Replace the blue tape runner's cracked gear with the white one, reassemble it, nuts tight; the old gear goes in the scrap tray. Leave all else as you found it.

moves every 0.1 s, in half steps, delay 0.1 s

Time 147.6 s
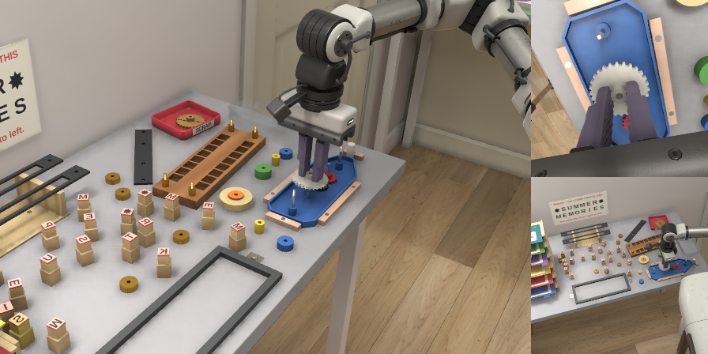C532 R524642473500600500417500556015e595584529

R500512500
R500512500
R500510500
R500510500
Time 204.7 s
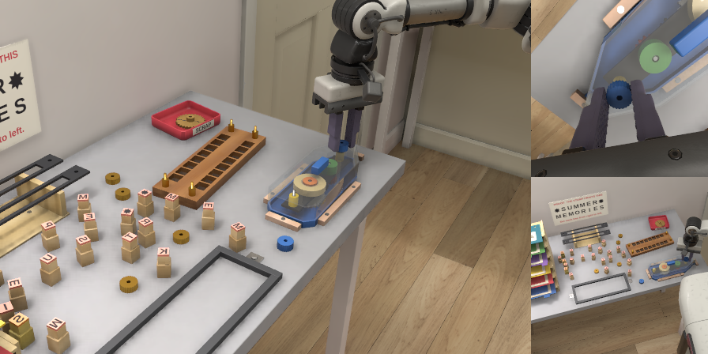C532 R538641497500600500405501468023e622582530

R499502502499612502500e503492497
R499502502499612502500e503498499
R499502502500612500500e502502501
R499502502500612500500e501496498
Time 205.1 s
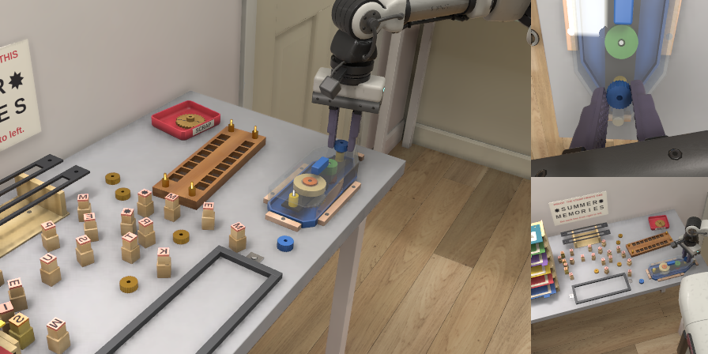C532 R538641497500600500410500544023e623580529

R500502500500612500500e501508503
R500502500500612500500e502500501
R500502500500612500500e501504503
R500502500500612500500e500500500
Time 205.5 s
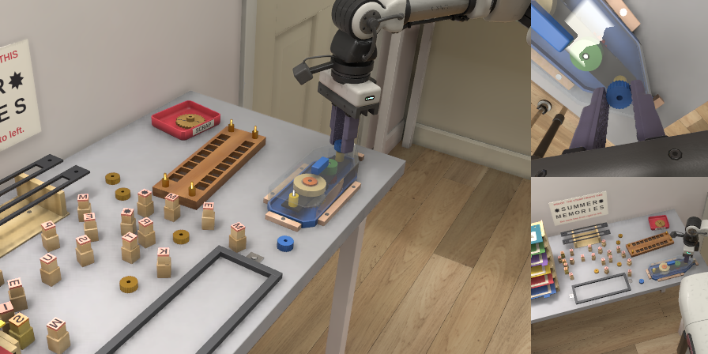C532 R538641497500600500468500595023e623580529

R500502500500612500500e501496498
R500502500500612500500e502502501
R500502500500612500500e501496498
R500502500500610500500e499506502
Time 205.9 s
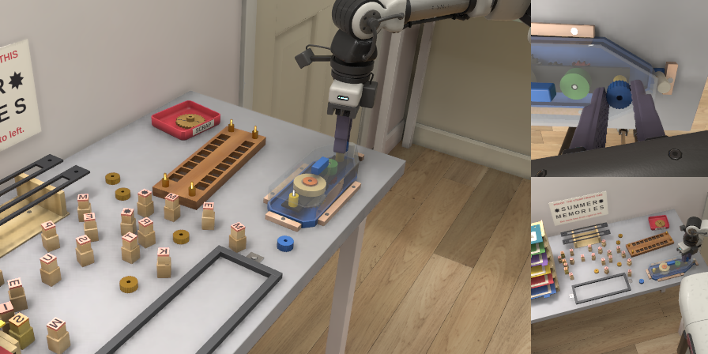C532 R538641497500600500545500589023e623580529

R500502500500612500500e500500500
R500502500500612500500e496514505
R500502500500612500500e499504502
R500504500500612500500e499504502
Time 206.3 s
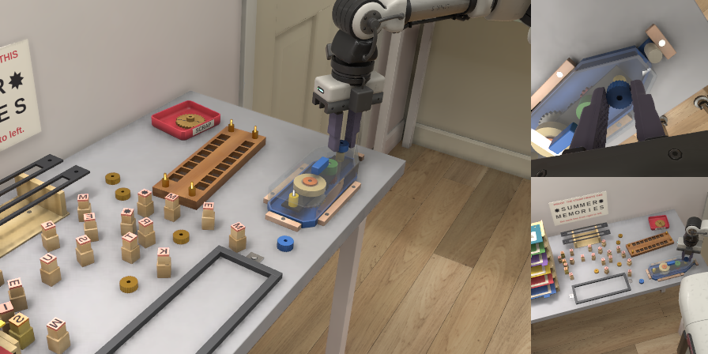C532 R538641497500600500595500532023e623581530

R500504500500612500500e500500500
R498504499500612500500
R498504499500612500500
R499504502500604500510e504462484
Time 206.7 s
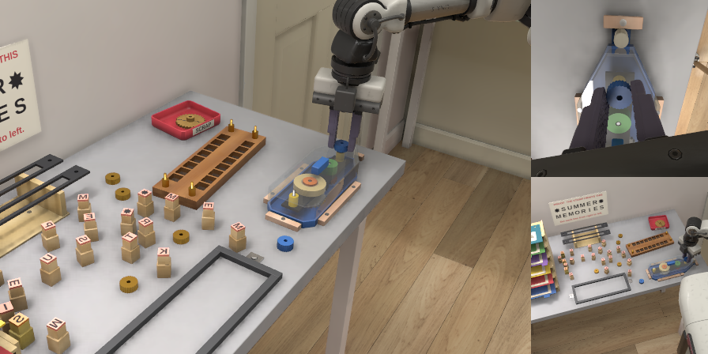C532 R538641497500600500584500446023e623577528

R499502502500568500500
R499502502500528500500
hold
R500502500500492500500
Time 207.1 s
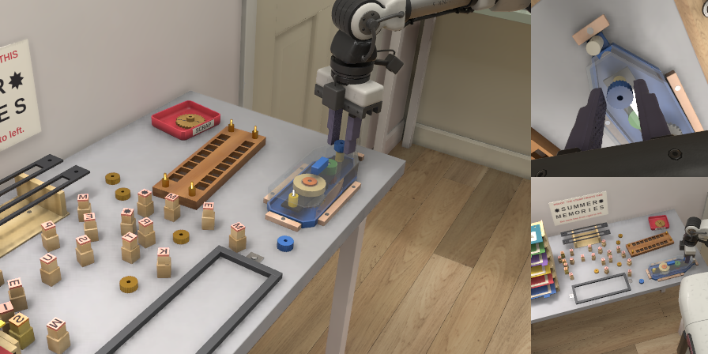C532 R538641497500600500564500423033e623574527

R501500498500456500500
R501500498500416500500
R500500500500392500500
R500500500500388500500e495550519
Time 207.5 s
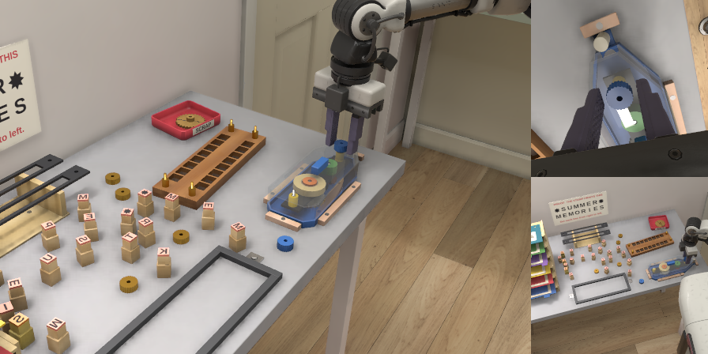C532 R538641497500600500588500453033e623580529

R500500500500388500500
R500500500500388500500
R500500500500388500500
R500500500500388500500
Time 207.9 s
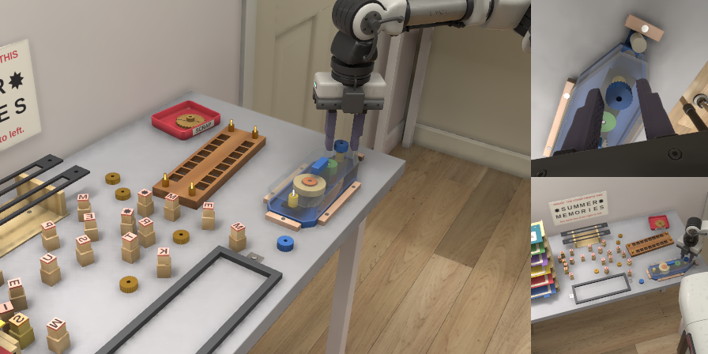C532 R538641497500600500595500530033e622589532

R500500500500388500500
R500500500502388501500e488542508
R500500500502388501500e492530505
R500500500500388500500e498500499
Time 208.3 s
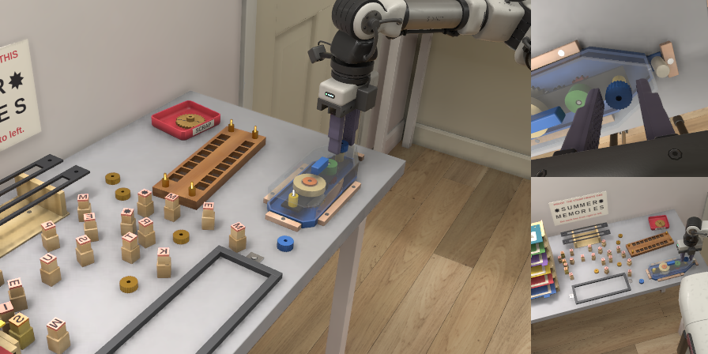C532 R538641497500600500546500589033e620596534

R500498500500388500500
R500498500500388500500e497506501
R500500500500386500500e501494498
R500500500500388500500
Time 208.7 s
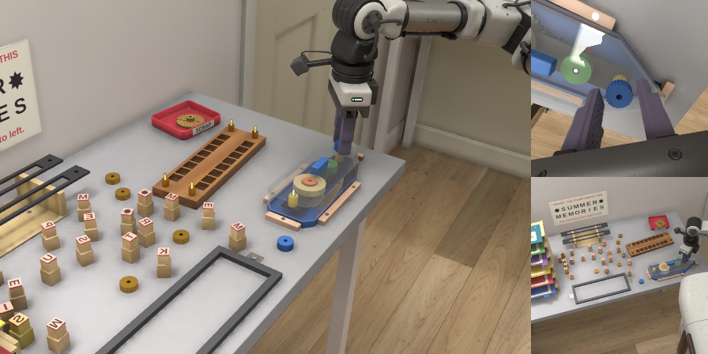C532 R538641497500600500469500595033e620595533

R500500500500388500500e497508501
R500500500500388500500e498498499
R500500500500388500500
R500498500500388500500e503492499
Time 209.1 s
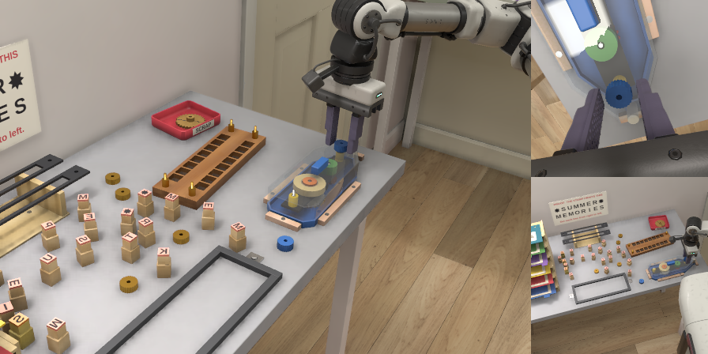C532 R538641497500600500407500536033e620596533

R500500500500388500500e501492498
R500500500500388500500
R500500500500388500500e500500500
R500500500500388500500e503494499
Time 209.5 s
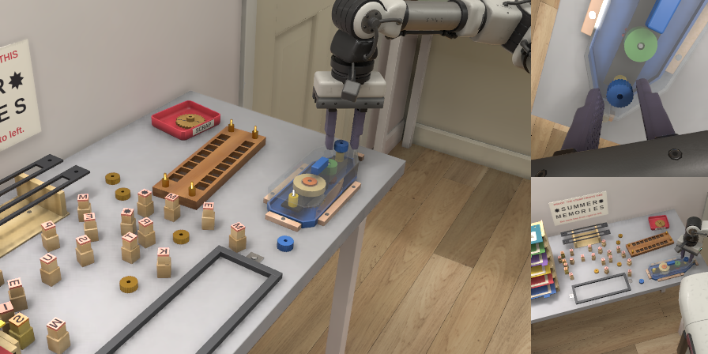C532 R538641497500600500409500459033e620596533

R500498500502388501500
R500500500500386500500e497506501
R500500500500386500500e503492499
R500500500500388500500
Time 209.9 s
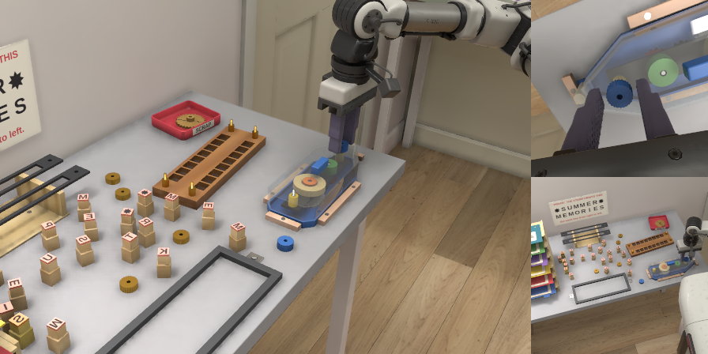C532 R538640497500600500465500406033e620595533

R500500500500388500500
R500500500500396500500
R500500500500432500500
R500500500500472500500
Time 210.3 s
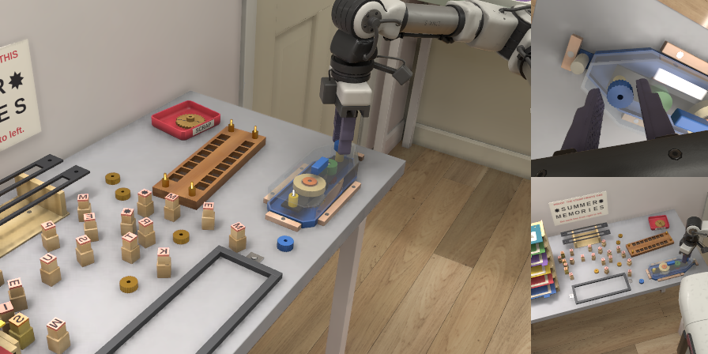C532 R538640497500600500528500404033e619600534

hold
R500500500500500500481
hold
hold
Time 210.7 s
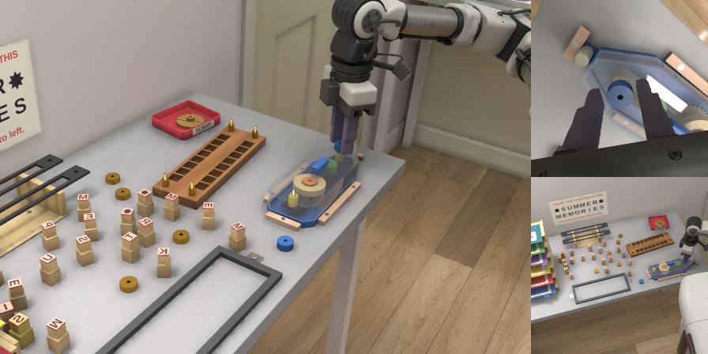C532 R538640497500600500534500406033e619601534

hold
hold
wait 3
R500500500500544500500
R500500500500588500500
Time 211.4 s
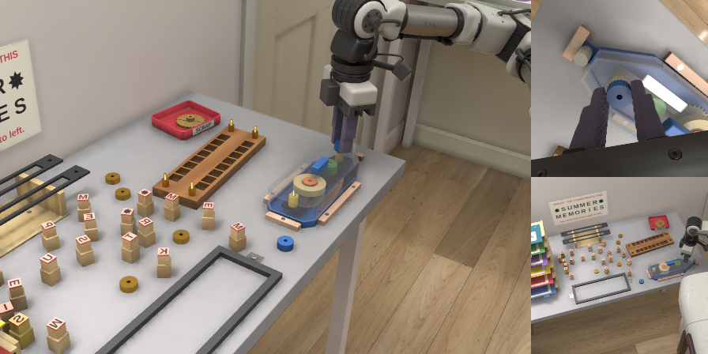C532 R538640497500600500524500403023e619600534

R500500500500612500500
R500500500500612500500
R500500500500612500500
R499500502500612500500e508458490
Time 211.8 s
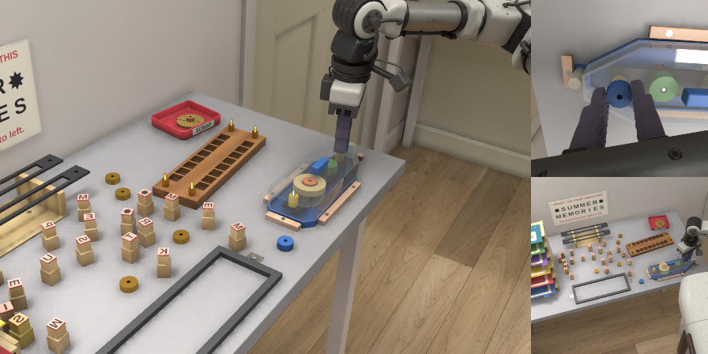C532 R538640497500600500449500414023e621593533

R499500502500612500500
R499500502500612500500
R499500502500612500500
R499500502500612500500
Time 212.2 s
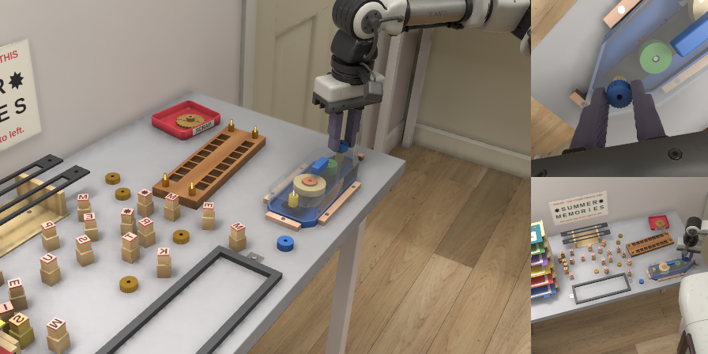C532 R538641497500600500406500466023e622584531

R499500502500614500500e505474491
R499500502500614500500e501490496
R499500502500612500500e501494498
R500500500500612500500e501504503
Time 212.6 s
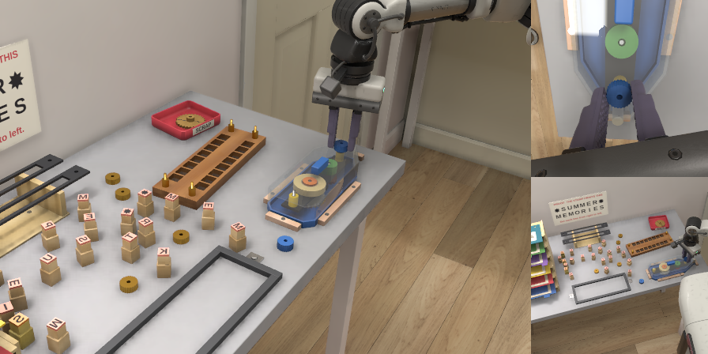C532 R538641497500600500410500544023e623581529

R500500500500612500500
R500500500500612500500e501504503
R500500500499612502500e503500499
R500500500499612502500e502504501
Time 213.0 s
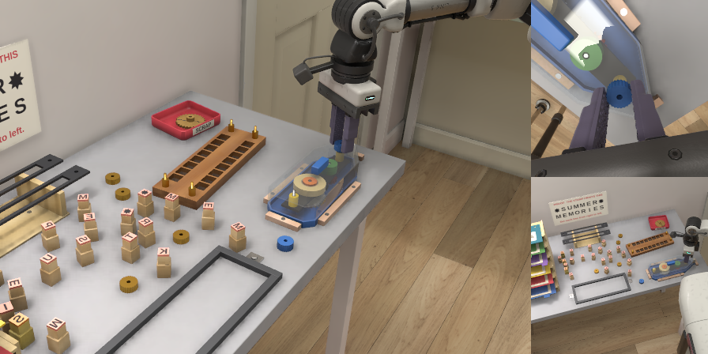C532 R538641497500600500477500597023e623581529

R500500500500612500500e500500500
R500500500500612500500e503494499
R500500500500614500500e499504502
R500500500500614500500e499504502
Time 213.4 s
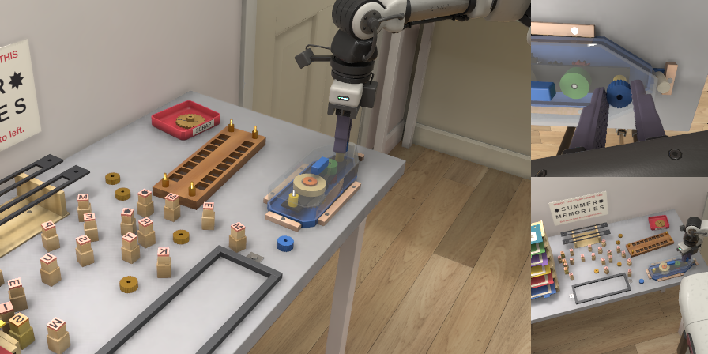C532 R538641497500600500544500590023e623580529

R500500500500612500500e499510504
R500500500499612502500
R500500500499612502500e504504501
R500500500499612502500e500502500
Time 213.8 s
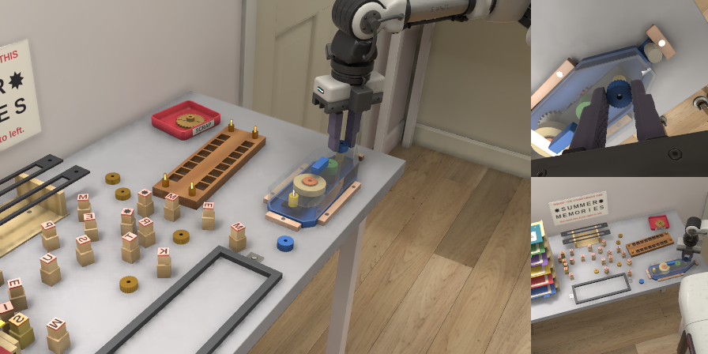C532 R538641497500600500595500531023e623580529

R497500501497612501500e499506502
R499500502499614502500e498502499
R500500500499614502500
R500500500500606500510
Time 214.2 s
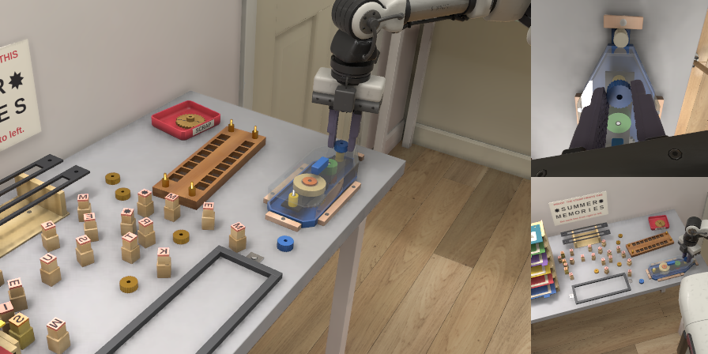C532 R538641497500600500589500454023e623580529

R500500500500568500500
hold
R500500500500504500500
hold
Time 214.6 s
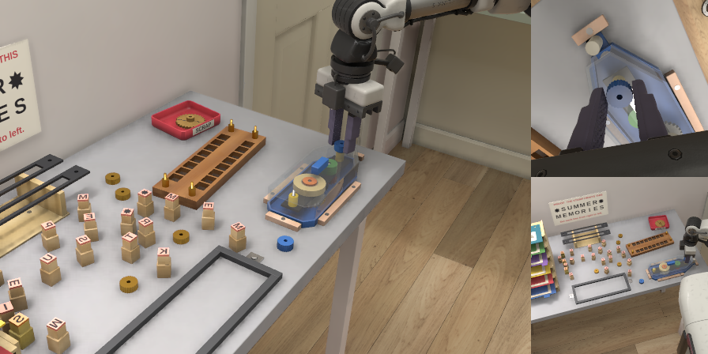C532 R538641497500600500564500423033e623576527

hold
R500500500500492500500
R500500500500456500500
R500500500500416500500e496540516
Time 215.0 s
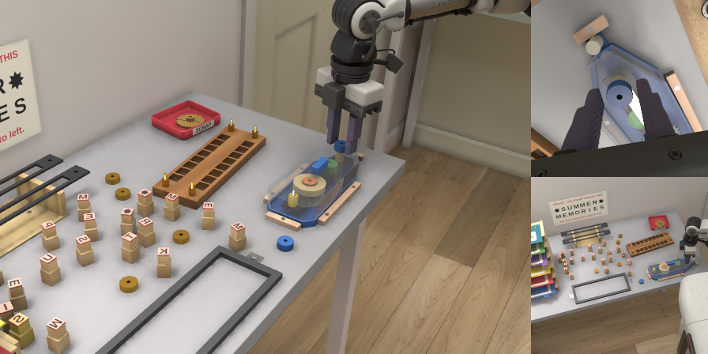C532 R539641497500600500572500431033e623577528

R500502500500394500500
R500502500500388500500
R500500500500388500500
R500500500500388500500
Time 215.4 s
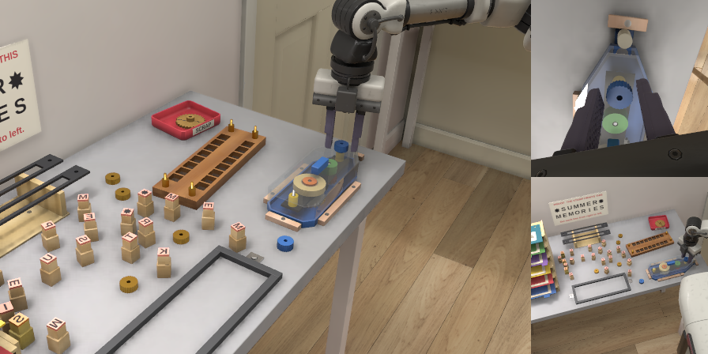C532 R538641497500600500600500500033e622586531

R500500500500388500500e491544512
R500500500500388500500
R500500500500388500500
R500500500500388500500
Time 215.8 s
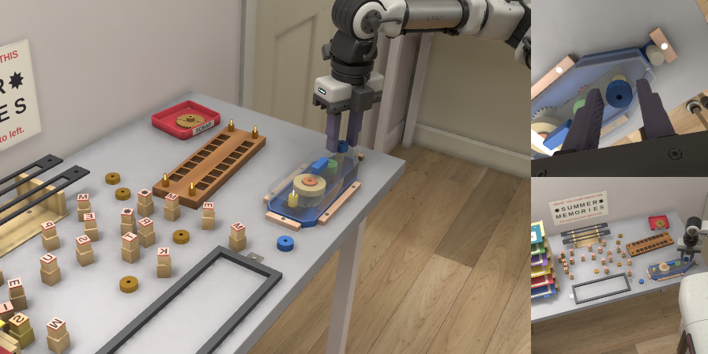C532 R538641497500600500570500571033e620594533

R500500500500388500500e497506501
R500500500500388500500e500498500
R500500500500388500500e502500501
R500500500499388502500e503490497
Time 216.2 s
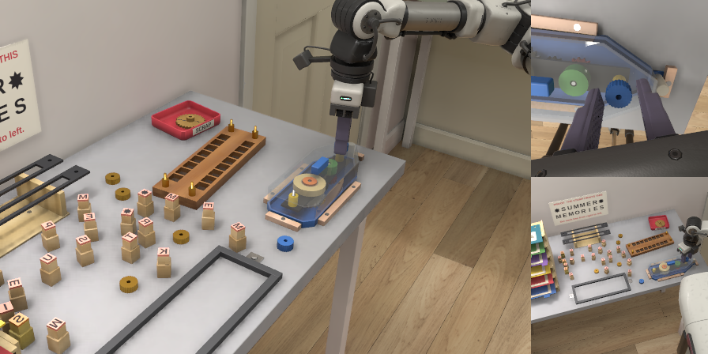C532 R538641497500600500489500599033e620596534

R500500500500388500500
R500500500502388501500e497508501
R498502499500386500500e500498500
R500500500500388500500
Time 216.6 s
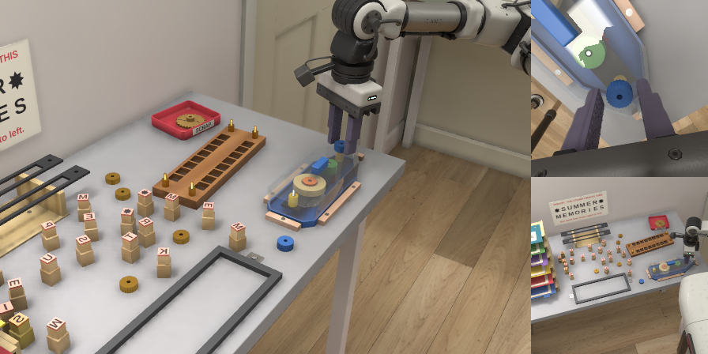C532 R538641497500600500422500562033e620596533

R502498501500388500500e497508501
R500500500500388500500e504496500
R500502500500388500500
R500500500500388500500e497508501
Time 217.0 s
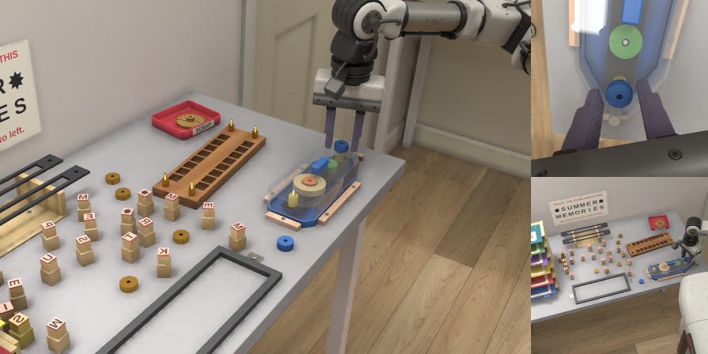C532 R538641497500600500400500498033e620596533

R500500500500386500500e498498499
R500500500500388500500
R500500500500388500500e501492498
R498500499500388500500e501490498
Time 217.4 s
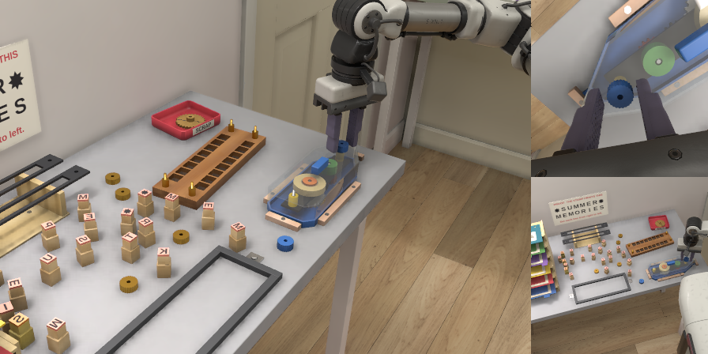C532 R538641497500600500439500421033e620596534

R500500500500388500500
R500500500500388500500
R500500500500388500500
R500500500500394500500
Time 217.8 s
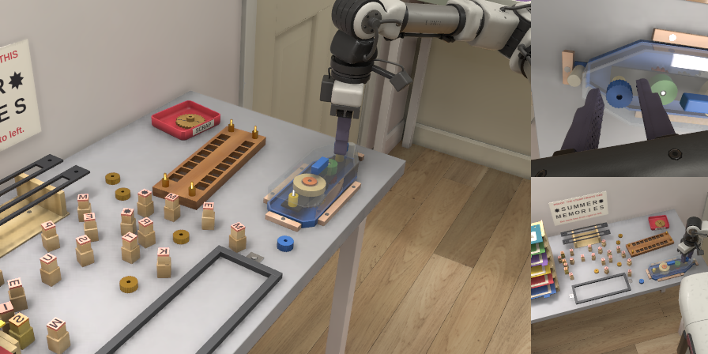C532 R538641497500600500503500400033e619600534

R500500500500432500500
R500500500502472501500
R500500500
R500500500500500500481
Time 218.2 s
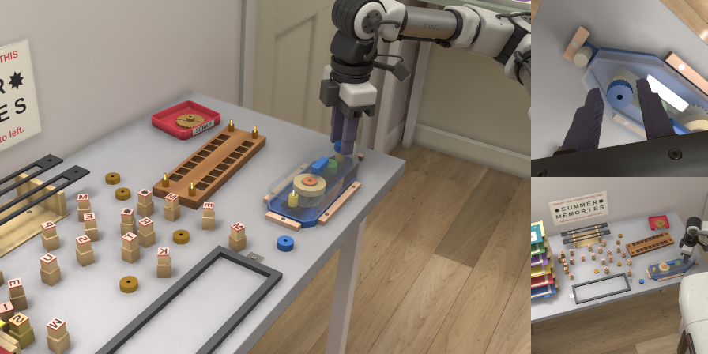C532 R538641497500600500533500406033e618602534

hold
hold
hold
hold
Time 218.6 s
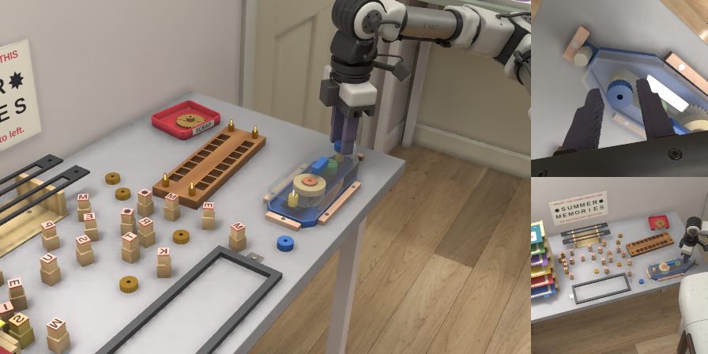C532 R538641497500600500533500406024e618602534

hold
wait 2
R500500500500544500500
R500500500500588500500
R500500500500610500500
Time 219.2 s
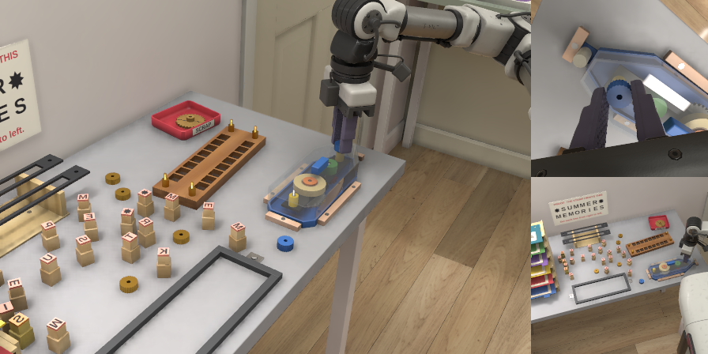C532 R538641497500600500514500401023e619600534

R500500500500612500500
R500500500500612500500e509460493
R500500500500612500500
R500500500500612500500
